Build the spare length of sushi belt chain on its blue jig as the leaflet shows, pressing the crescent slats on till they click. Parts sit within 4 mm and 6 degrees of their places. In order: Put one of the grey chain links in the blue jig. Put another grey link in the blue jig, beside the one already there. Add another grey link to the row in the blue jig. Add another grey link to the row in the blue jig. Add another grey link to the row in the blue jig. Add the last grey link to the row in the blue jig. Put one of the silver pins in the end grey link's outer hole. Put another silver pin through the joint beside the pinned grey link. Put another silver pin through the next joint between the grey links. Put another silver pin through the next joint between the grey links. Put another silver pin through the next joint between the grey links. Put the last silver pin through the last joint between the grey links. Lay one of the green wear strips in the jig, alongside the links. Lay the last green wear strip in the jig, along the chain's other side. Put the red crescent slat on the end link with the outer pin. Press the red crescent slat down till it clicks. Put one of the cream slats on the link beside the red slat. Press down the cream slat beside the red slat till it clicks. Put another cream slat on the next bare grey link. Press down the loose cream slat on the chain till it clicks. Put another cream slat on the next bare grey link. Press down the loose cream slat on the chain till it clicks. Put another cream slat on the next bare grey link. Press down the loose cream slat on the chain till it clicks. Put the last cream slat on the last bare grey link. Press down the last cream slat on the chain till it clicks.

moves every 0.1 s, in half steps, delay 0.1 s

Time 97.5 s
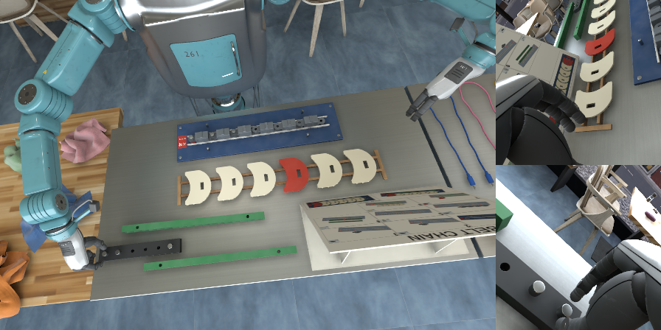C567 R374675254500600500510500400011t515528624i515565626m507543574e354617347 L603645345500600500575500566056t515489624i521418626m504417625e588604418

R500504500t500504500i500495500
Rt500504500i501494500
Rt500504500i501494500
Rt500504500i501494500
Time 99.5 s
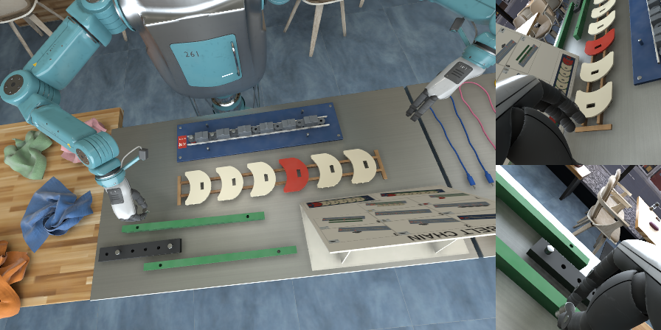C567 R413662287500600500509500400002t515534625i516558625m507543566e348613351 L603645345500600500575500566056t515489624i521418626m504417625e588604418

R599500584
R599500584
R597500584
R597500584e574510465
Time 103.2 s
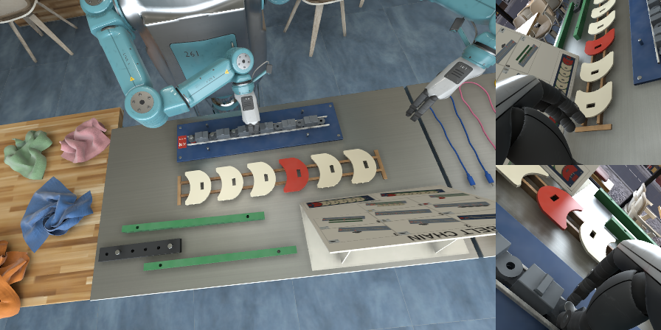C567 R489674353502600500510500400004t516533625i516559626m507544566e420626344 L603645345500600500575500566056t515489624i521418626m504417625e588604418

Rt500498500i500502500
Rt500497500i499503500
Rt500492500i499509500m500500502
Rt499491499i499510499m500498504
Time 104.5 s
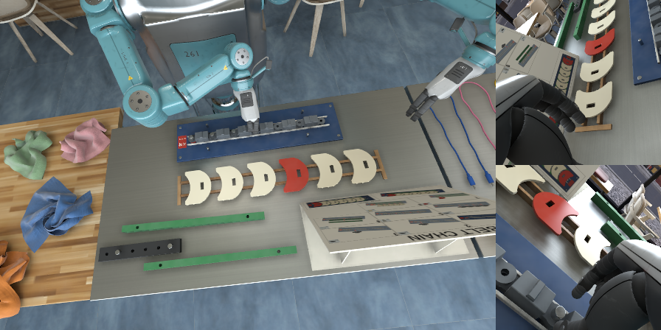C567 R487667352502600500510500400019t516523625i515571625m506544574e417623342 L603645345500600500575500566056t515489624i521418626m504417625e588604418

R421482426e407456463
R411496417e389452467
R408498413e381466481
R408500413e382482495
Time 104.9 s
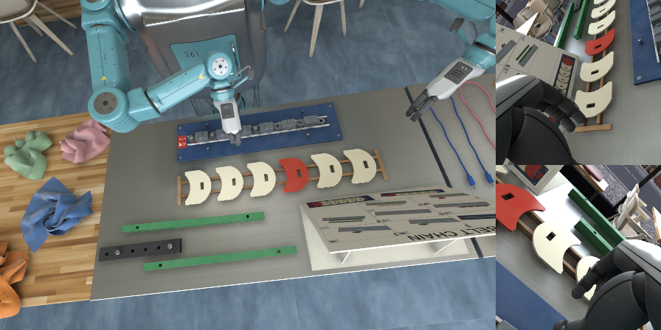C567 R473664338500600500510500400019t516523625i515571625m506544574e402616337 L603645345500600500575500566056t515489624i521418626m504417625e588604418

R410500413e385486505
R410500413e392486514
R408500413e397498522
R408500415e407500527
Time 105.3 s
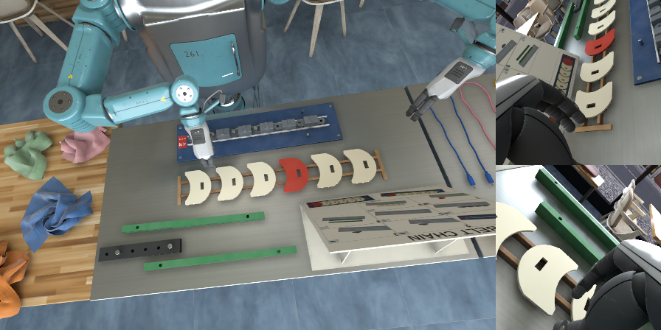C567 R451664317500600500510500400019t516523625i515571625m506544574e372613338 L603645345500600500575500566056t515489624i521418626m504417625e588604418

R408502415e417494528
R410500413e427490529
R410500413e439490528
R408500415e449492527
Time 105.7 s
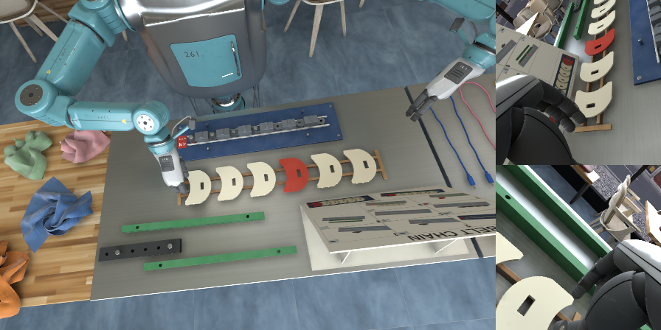C567 R432664299500600500510500400019t516523625i515571625m506544574e357611344 L603645345500600500575500566056t515489624i521418626m504417625e588604418

R408500415e458492524
R408500413e468494519
R410500413e479494514
R410500413
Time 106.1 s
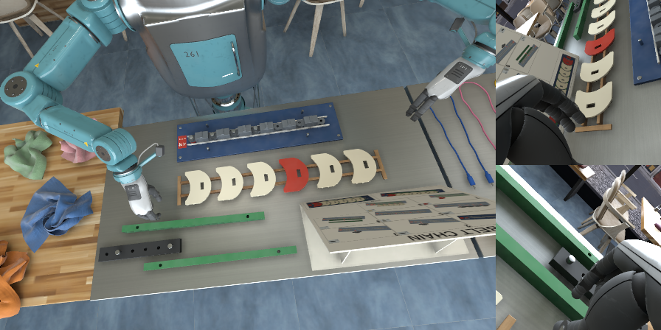C567 R415664283500600501510501400019t516523625i515571625m506544574e351610348 L603645345500600500575500566056t515489624i521418626m504417625e588604418

R410500415
R409504417
R413510417
R430522433
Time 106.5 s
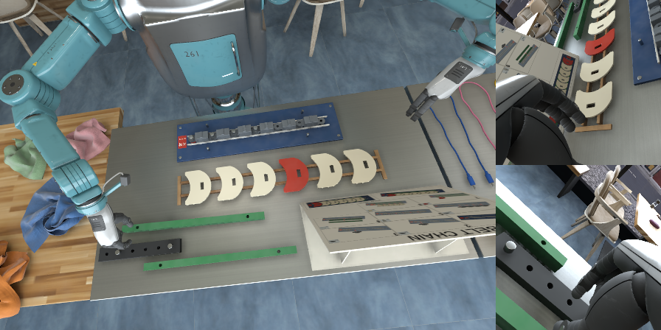C567 R393665263500600501510501400019t516523625i515571625m506544574e352610347 L603645345500600500575500566056t515489624i521418626m504417625e588604418

R454538455
R476536478
R491520491
hold
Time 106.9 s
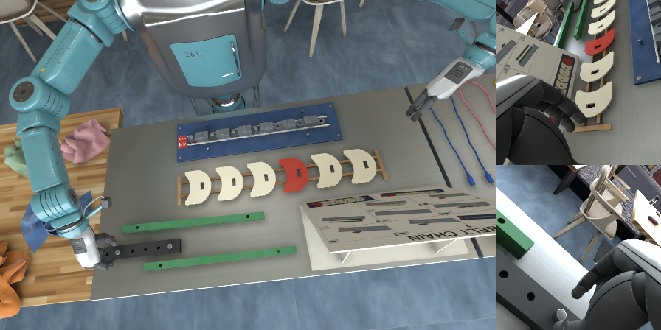C567 R385671255500600501510501400019t516523625i515571625m506544574e355614346 L603645345500600500575500566056t515489624i521418626m504417625e588604418

R502500500
hold
hold
hold
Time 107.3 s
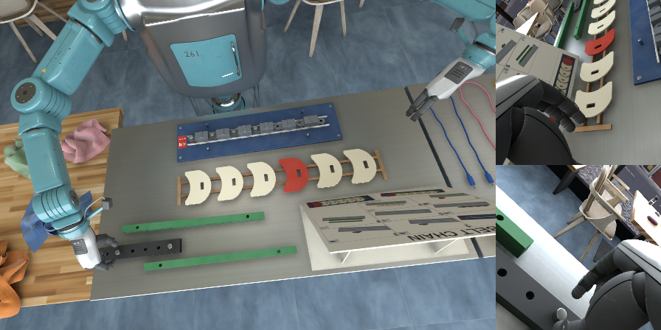C567 R385671254500600500510500400019t516523625i515571625m506544574e355614346 L603645345500600500575500566056t515489624i521418626m504417625e588604418

R500510502t500506500i500495500
R500518502
R500520502i500494500
R500516500t499505500i500494500
R500510500t499504500i500494500
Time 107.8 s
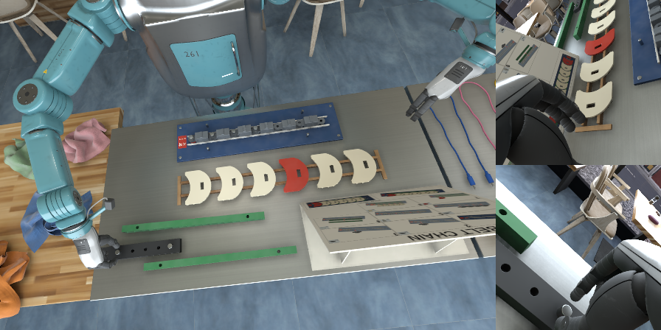C567 R385674255500600500510500400010t516529625i515565626m506544574e356615346 L603645345500600500575500566056t515489624i521418626m504417625e588604418

Rt500505500i501494500
Rt500505500i501494500
Rt500505500i500494500
Rt500503499i500496499
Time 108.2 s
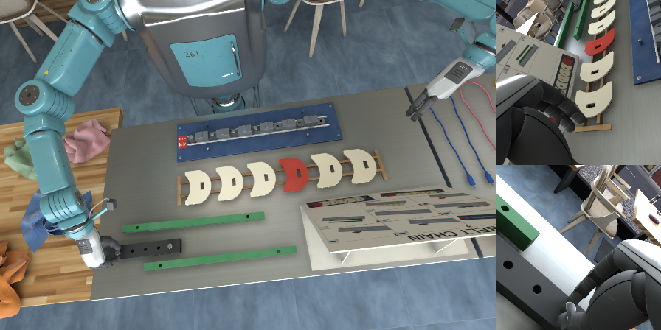C567 R385675255500600500510500400003t515534625i516559626m506544574e356616346 L603645345500600500575500566056t515489624i521418626m504417625e588604418

Rt501506498i501494498m500500498
Rm500500497
R500498500t501509498i501492498
R500484500m500500497
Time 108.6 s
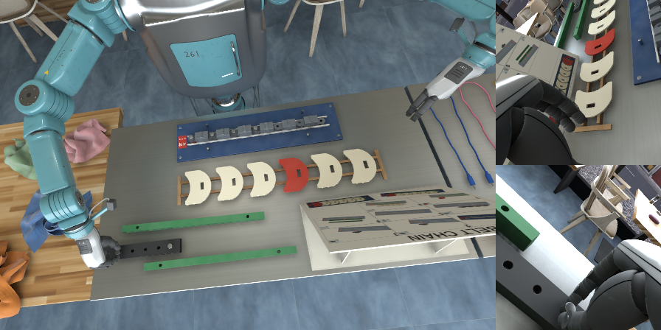C567 R385675255500600500510500400002t515534625i516558626m506544572e356616346 L603645345500600500575500566056t515489624i521418626m504417625e588604418

R502468500e494478499
R506456505m500500497
R515450513
R541456536t500508498m500500497
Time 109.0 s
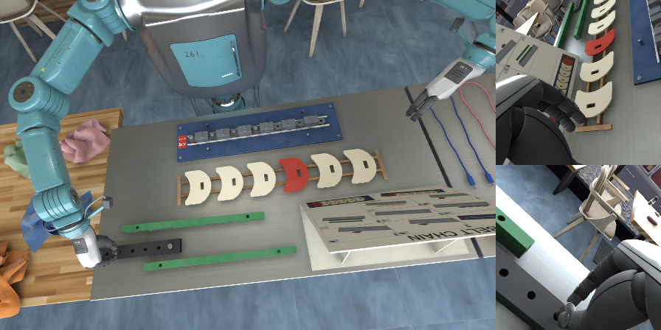C567 R385668255500600500510500400002t515534625i516558626m506544569e354611346 L603645345500600500575500566056t515489624i521418626m504417625e588604418

R567466559
R583482576
R591494583
R594500585e500498500
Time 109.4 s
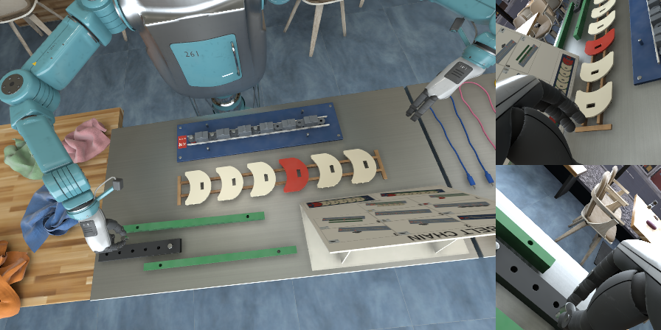C567 R397662266500600500510500400002t515534625i516558626m506544567e350609348 L603645345500600500575500566056t515489624i521418626m504417625e588604418

R597502584e513498491
R597500584e521500486
R596500585e530504481
R594500585e540504476
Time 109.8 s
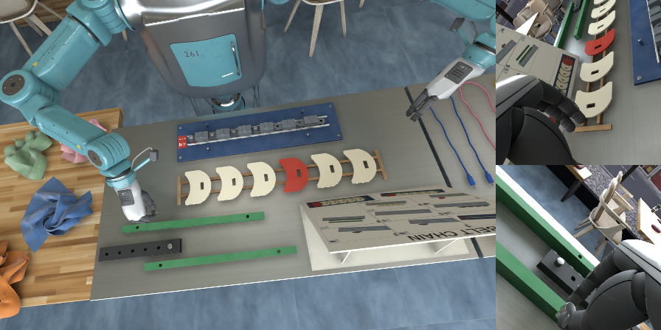C567 R420662286500600499510499400002t515534625i516558626m506544566e354609346 L603645345500600500575500566056t515489624i521418626m504417625e588604418

R595500583e551506473
R595500583e561508472
R594500585e571510471
R594500585e581510472
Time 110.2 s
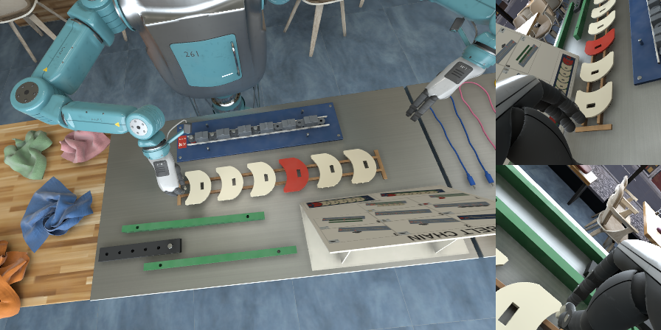C567 R439662304500600500510500400002t515534625i516558626m506544566e366611340 L603645345500600500575500566056t515489624i521418626m504417625e588604418

R594502585e591510474
R594500585e600510479
R594500585e606512486
R593500583e611512494
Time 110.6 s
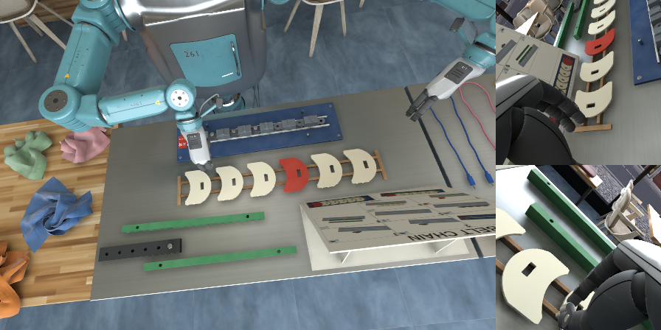C567 R459662322500600500510500400002t515534625i516558626m506544566e387613336 L603645345500600500575500566056t515489624i521418626m504417625e588604418

R589500579e610512502
R574500567e594500507
R556500549e572482507
R530498527e538478504
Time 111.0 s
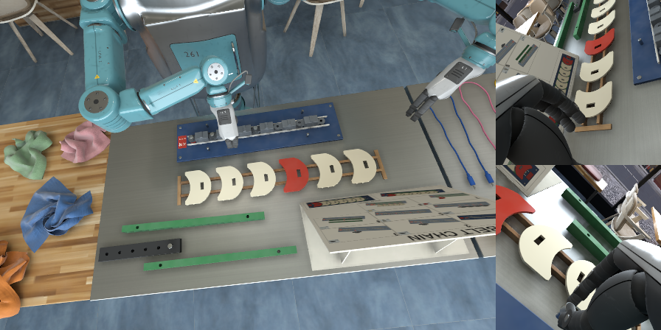C567 R475662336500600500510500400002t515534625i516558626m506544566e403614336 L603645345500600500575500566056t515489624i521418626m504417625e588604418

hold
R500500500
hold
hold
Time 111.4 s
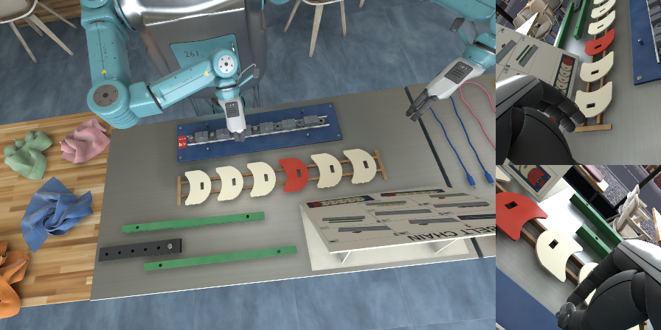C567 R479662340500600500510500400002t515534625i516558626m506544566e408612337 L603645345500600500575500566056t515489624i521418626m504417625e588604418

B498504500
B494515500
B488529500
B483541500
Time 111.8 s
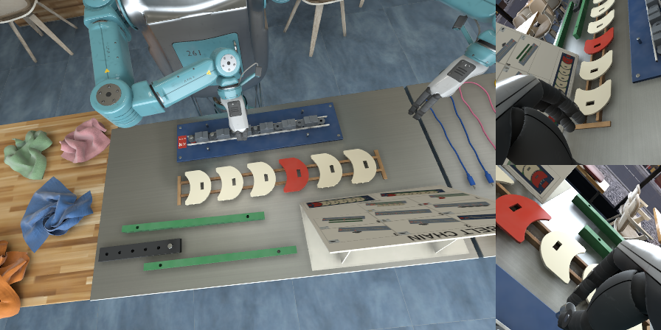C567 R484662343500600500510500400002t515534625i516558626m506544566e414612340 L608645348501600500575500566056t515489624i521418626m504417625e594604421

B480547500
B480547499
B483541499
B488530500
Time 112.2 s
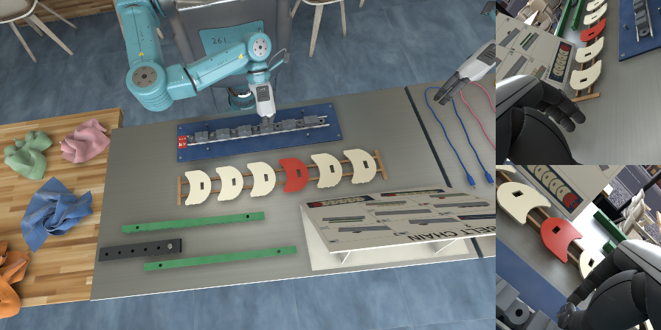C567 R502662352500600500510500400002t515534625i516558626m506544566e429612348 L626645357500600500575500566056t515489624i521418626m504417625e609604429

B494514500
hold
hold
hold
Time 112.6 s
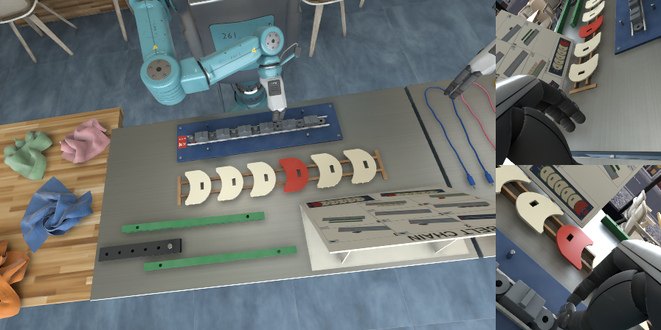C567 R507662355500600500509500400002t515534625i516558626m506544566e437612352 L631645360500600500575500566056t515489624i521418626m504417625e617604433

L504502500
hold
hold
hold
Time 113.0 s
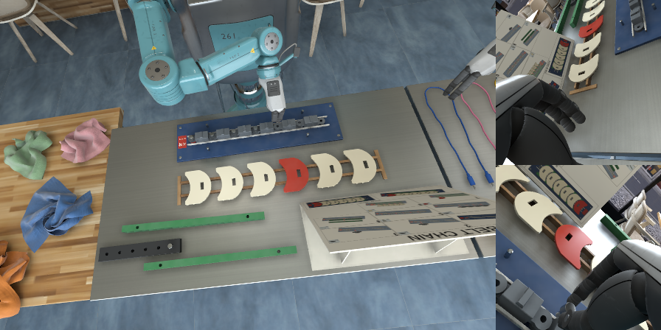C567 R507662355500600500510500400002t515534625i516558626m506544566e437612352 L631645360500600500575500566056t515489624i521418626m504417625e616604433

hold
R504512500496500498500
R504526500494500495500
R504532500494500495500
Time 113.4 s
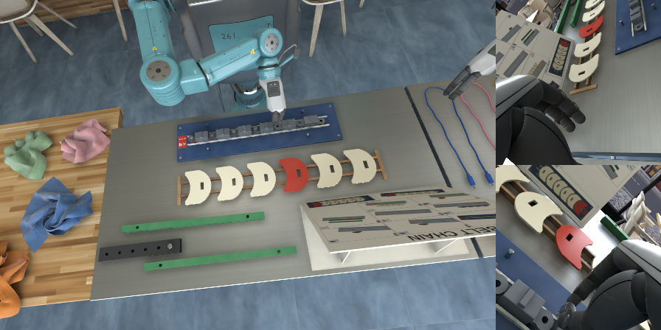C567 R507664355501600498510498400002t515534625i516558626m506544566e437612352 L631645360500600500575500566056t515489624i521418626m504417625e617604433

R502530500496500496500
R500520500
R498510500
R500508500
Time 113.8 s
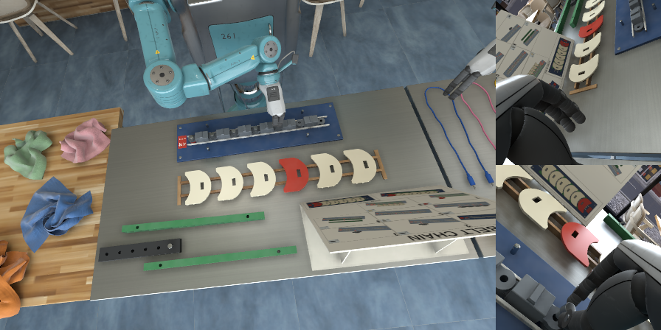C567 R508669355503600496509496401002t515534625i516558626m506544566e437616353 L631645360500600500575500566056t515489624i521418626m504417625e617604433

R500512500
R500514500
R498514500
R500516500
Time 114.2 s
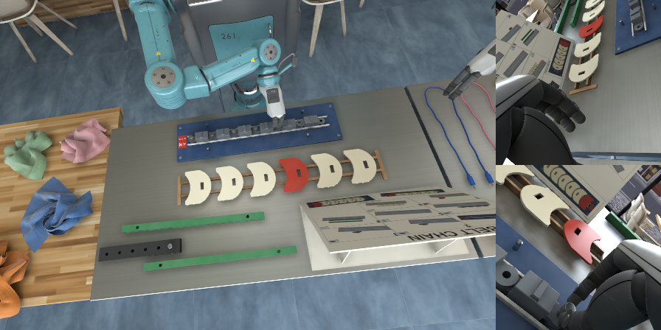C567 R508672355503600496509496401002t515534625i516558626m506544566e436618353 L631645360500600500575500566056t515489624i521418626m504417625e617604433

R500516500
R500510502
hold
Rt502508498
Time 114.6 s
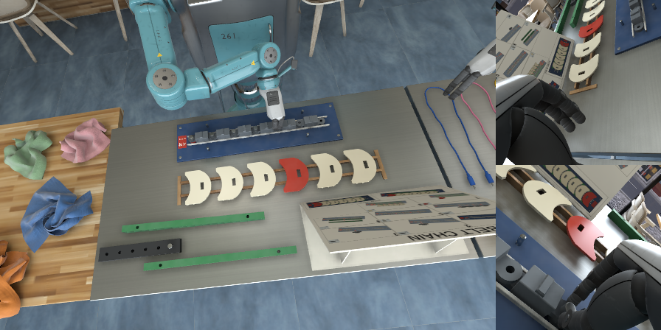C567 R508674355504600496509496401002t515534625i516558626m506544566e436619354 L631645360500600500575500566056t515489624i521418626m504417625e617604433

hold
hold
Rt501504499i501496499
Rt499500500i500500501
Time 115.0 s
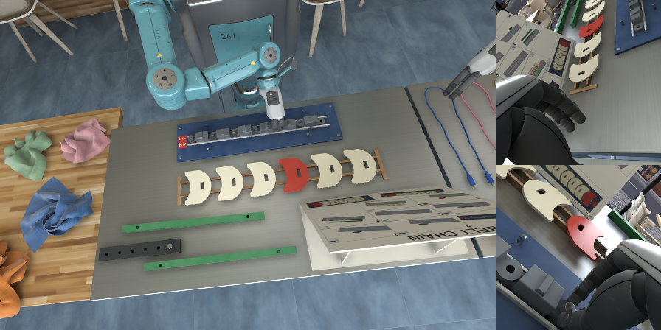C567 R508674355503600496509496401002t515534625i516558626m506544566e436619354 L631645360500600500575500566056t515489624i521418626m504417625e617604433

Rt500499500i500501500
Rt500498500i500501499
Rt500498500i500502499
Rt500497500
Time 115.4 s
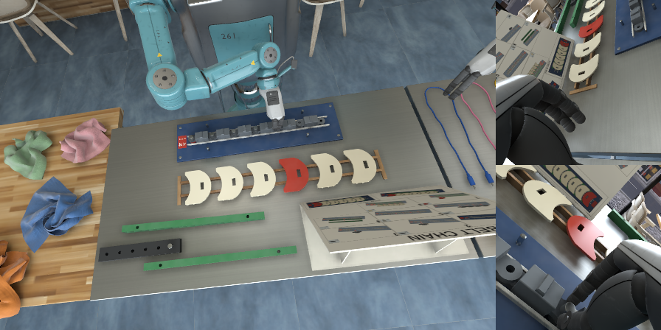C567 R508674355503600496509496401005t515532625i516560627m506544566e436619354 L631645360500600500575500566056t515489624i521418626m504417625e617604433

Rt500492499i499510498m500500502
Rt500490499i499511499m500499505
Rt500493499i499508499m500500505
Rt500497500i500503500m500500505
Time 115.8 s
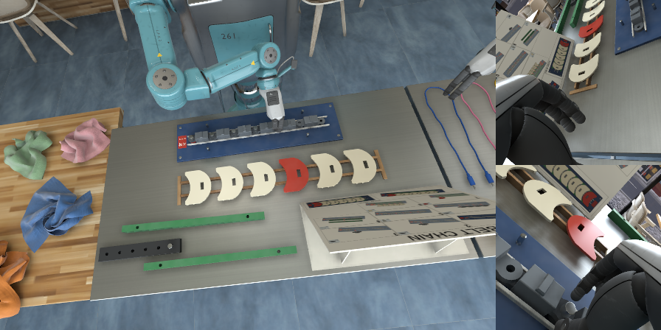C567 R508674355503600496509496401019t515523624i515570625m506543571e436619354 L631645360500600500575500566056t515489624i521418626m504417625e617604433

Rm500500502
Rm500500502
R500490500m500500502
R500470500e502478496
R489456487502500502500
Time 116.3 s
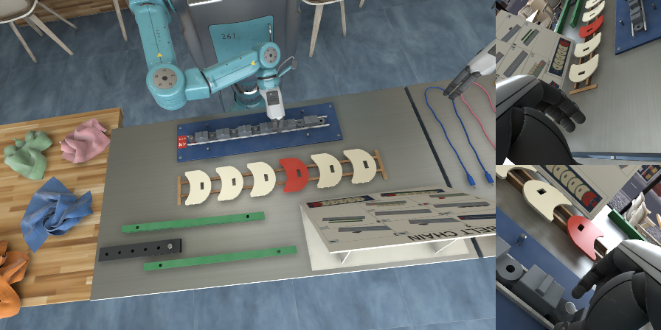C567 R508673355503600496509496401019t515523625i515571625m506543574e436617353 L631645360500600500575500566056t515489624i521418626m504417625e617604433

R471452463505500507500
R449464439507500507500
R433482421
R422494410
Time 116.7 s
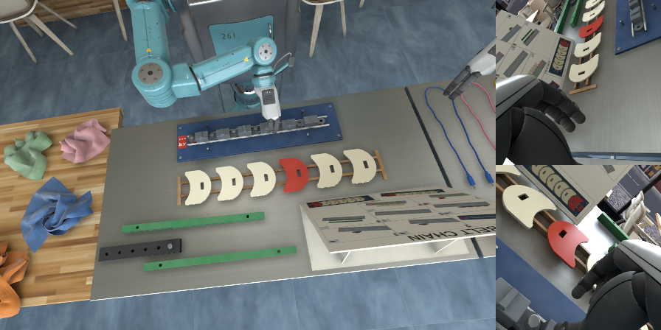C567 R502665348500600499510499400019t515523625i515571625m506543574e429612351 L632645360500600500575500566056t515489624i521418626m504417625e617604433

R420498406e403484501
R418500406e411482508
R418500408
R418500408
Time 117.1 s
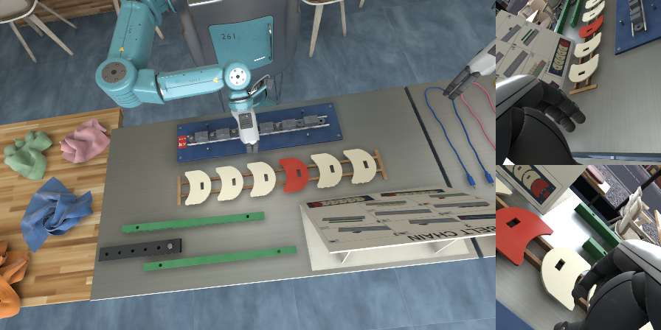C567 R485664329500600500510500400019t515523625i515571625m506543574e410609351 L631645360500600500575500566056t515489624i521418626m504417625e617604433

R418500408
R418500406
R418500406e454492516
R418500408e465490513
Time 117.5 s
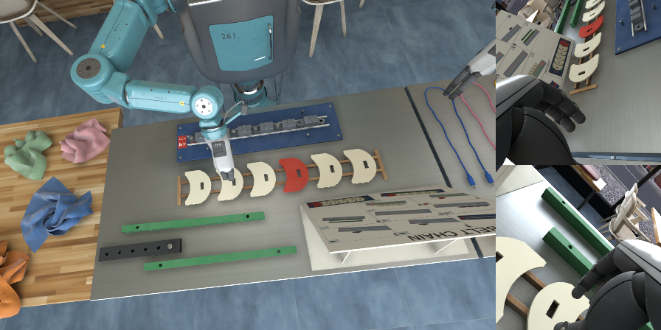C567 R468664309500600500510500400019t515523625i515571625m506543574e395608355 L631645360500600500575500566056t515489624i521418626m504417625e617604433

R420500408
R420500408
R418500408
R418500406
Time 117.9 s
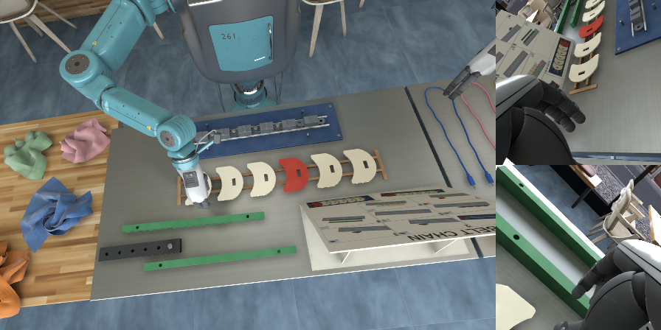C567 R449664287500600500510500400019t515523625i515571625m506543574e389607357 L631645360500600500575500566056t515489624i521418626m504417625e617604433

R420500406
R422502410
R426508415
R438518428
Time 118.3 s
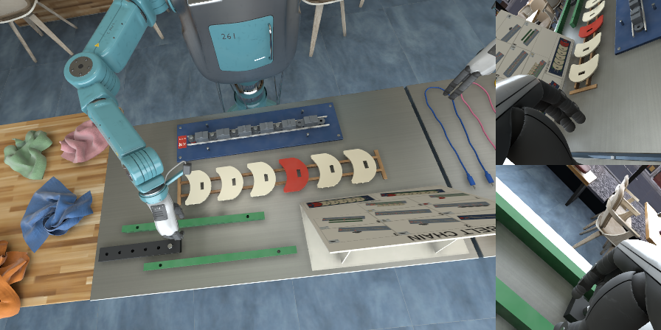C567 R434664270500600501510501400019t515523625i515571625m506543574e393609356 L631645360500600500575500566056t515489624i521418626m504417625e617604433

R460534452
R480538474
R493524489
hold
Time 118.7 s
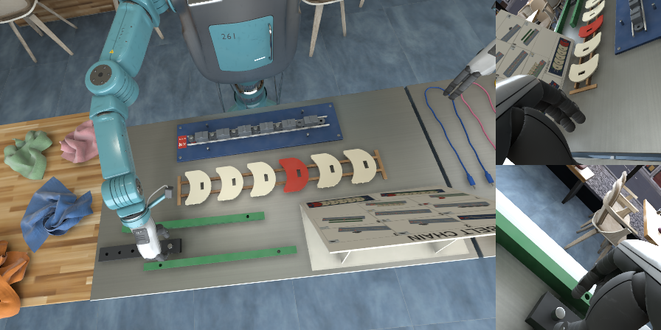C567 R424670259500600500510500400019t515523625i515571625m506543574e405613353 L632645360500600500575500566056t515489624i521418626m504417625e617604433

hold
hold
hold
R502510498t501506500i500495500
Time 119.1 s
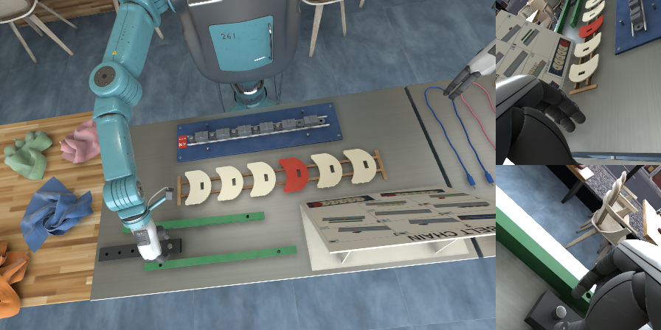C567 R424671259500600500510500400019t515523625i515571625m506543574e405613353 L632645360500600500575500566056t515489624i521418626m504417625e617604433

R504520498
R504522500t500505500i500495500
R500518500t500505500i500495500
R498510500t500504500i500495500
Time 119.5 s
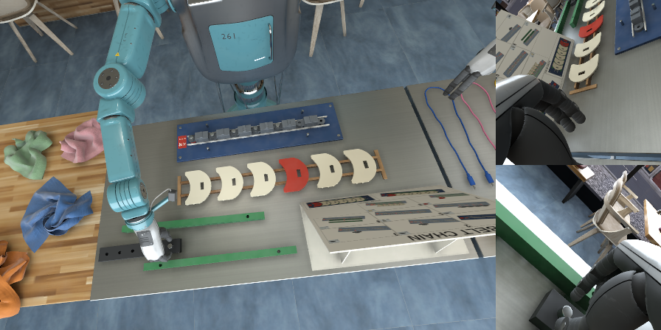C567 R425674259500600500510500400012t515528625i515566625m506543574e407615353 L632645360500600500575500566056t515489624i521418626m504417625e617604433

R500504500t500504500i500495500
Rt500505500i501495500
Rt500505500i501495500
Rt500505500i501495500
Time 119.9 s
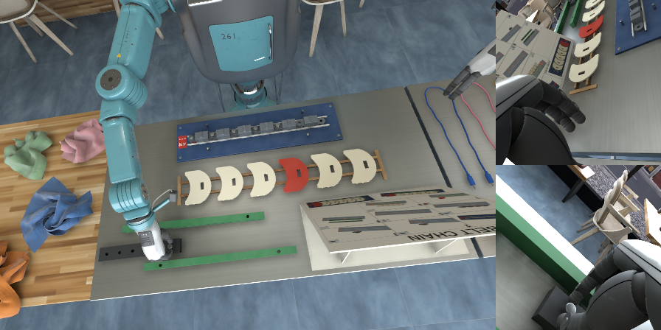C567 R425675259500600500510500400003t515533625i516560626m506543574e407616353 L631645360500600500575500566056t515489624i521418626m504417625e617604433

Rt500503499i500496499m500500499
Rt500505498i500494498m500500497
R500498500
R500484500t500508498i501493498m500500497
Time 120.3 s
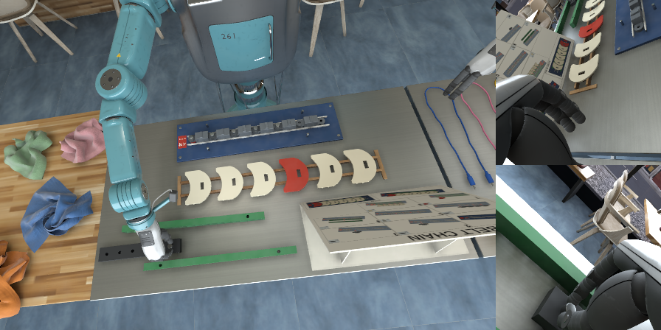C567 R425675259500600500510500400002t515534625i516559626m506544573e407615353 L631645360500600500575500566056t515489624i521418626m504417625e617604433

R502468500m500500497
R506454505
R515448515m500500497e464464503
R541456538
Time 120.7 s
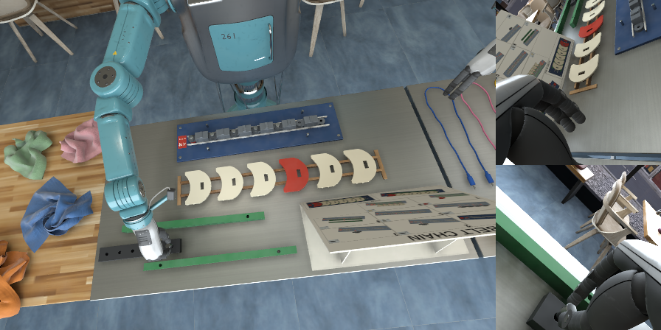C567 R426668259500600500510500400000t515536624i516557625m506544569e402611353 L632645360500600500575500566056t515489624i521418626m504417625e617604433

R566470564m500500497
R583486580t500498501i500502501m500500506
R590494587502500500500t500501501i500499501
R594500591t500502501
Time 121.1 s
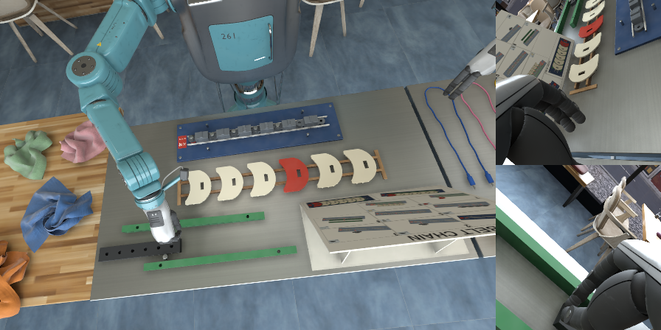C567 R440662273500600499509499400000t515539624i517554625m506543571e393606356 L631645360500600500575500566056t515489624i521418626m504417625e617604433

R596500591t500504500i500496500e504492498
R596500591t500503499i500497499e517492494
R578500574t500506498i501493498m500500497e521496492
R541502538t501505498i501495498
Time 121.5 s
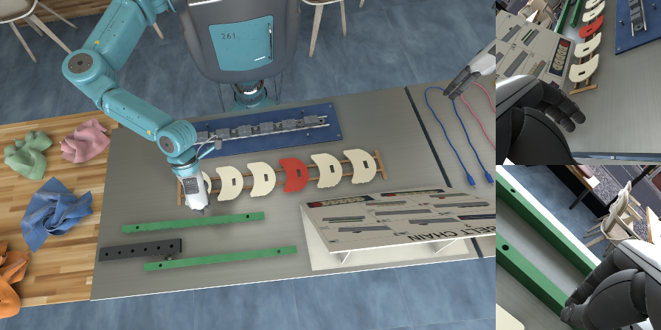C567 R459662292500600499510499400000t515541625i516552626m506544574e395605355 L631645360500600500575500566056t515489624i521418626m504417625e617604433

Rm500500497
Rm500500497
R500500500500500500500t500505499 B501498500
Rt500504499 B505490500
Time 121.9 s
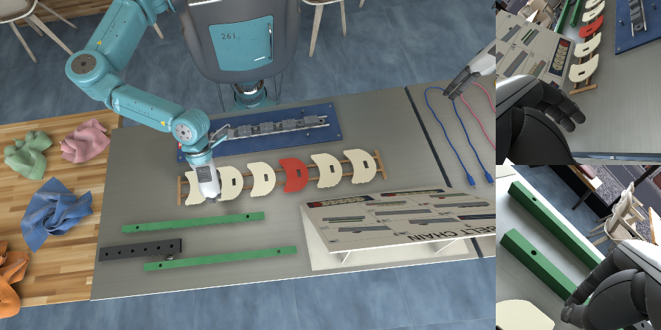C567 R462662295500600500509500400000t515541624i517552625m506544569e395605355 L631645360500600500575500566056t515489624i521418626m504417625e616604433

Rm500500499 B511476500
Ri501496499 B516462500
Ri501497499 B520454500
B521452500
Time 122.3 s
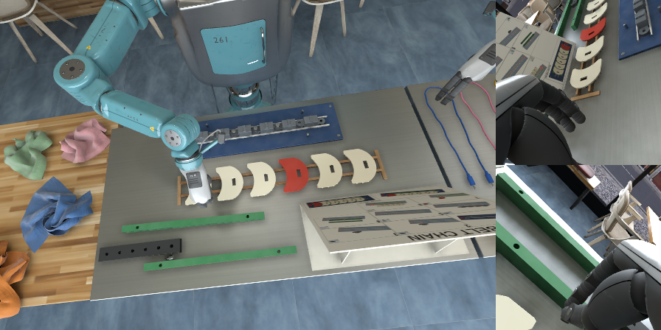C567 R450662288499600500509500400000t515541624i517552626m506544568e381605347 L620645353500600500575500566056t515489624i521418626m504417625e602604425

B520456501
B516465501
Rt500503499 B510479500
B503493500
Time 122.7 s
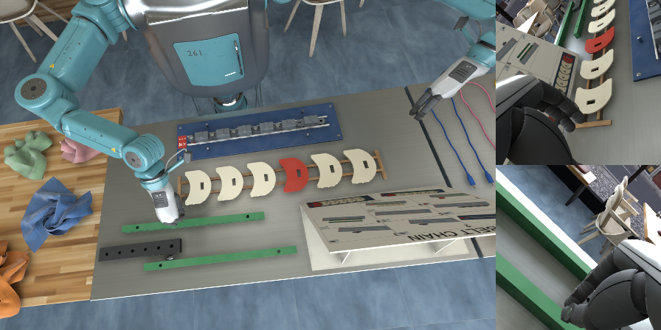C567 R434663279500600500510500400000t515541624i517553626m506544568e368605339 L604645344500600500575500566056t515489624i521418626m504417625e589604418

hold
hold
hold
hold
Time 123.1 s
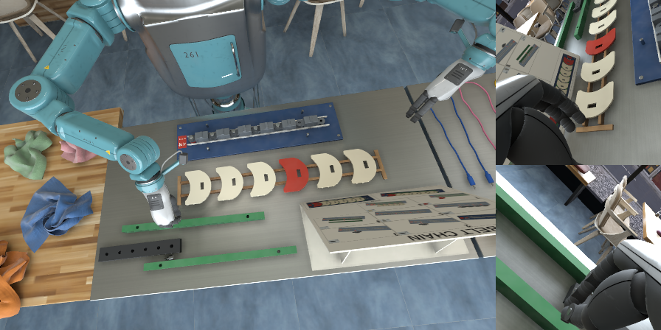C567 R434662278500600500510500400000t515541624i517553625m506544568e367605338 L603645344500600500575500566056t515489624i521418626m504417625e588604417

hold
Rt500503498
hold
Ri500497499
